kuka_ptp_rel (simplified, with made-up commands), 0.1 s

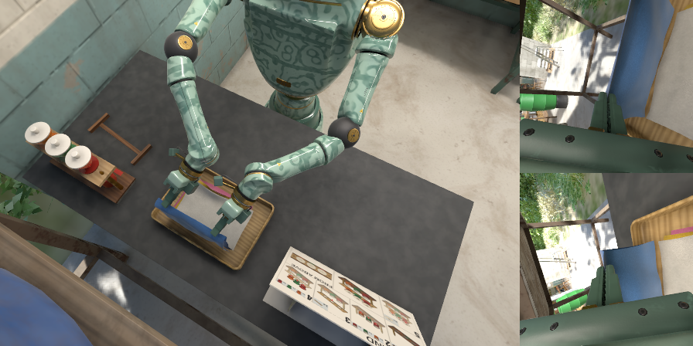R joints 96 1 -125 53 -152 66 -14, 736 -109 159, 79 -27 -55, -57 2 -82, 2. L joints 63 11 -51 61 39 -51 -42, 740 70 162, 79 -27 -55, -57 1 -82, 2. Torso joints 343. Base. Camera 835 287 1035, -33 -20 -92, -47 88 -2

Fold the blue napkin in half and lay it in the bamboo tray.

R: PTP_REL {A1 -0.63, A2 -0.06, A3 0.05, A4 -0.16, A5 0.15, A6 -0.18, A7 0.09}
R: GRIP(0.0)
L: PTP_REL {A1 -0.40, A2 0.05, A3 -0.20, A4 -0.18, A5 0.43, A6 -0.13, A7 -0.18}
L: GRIP(0.0)
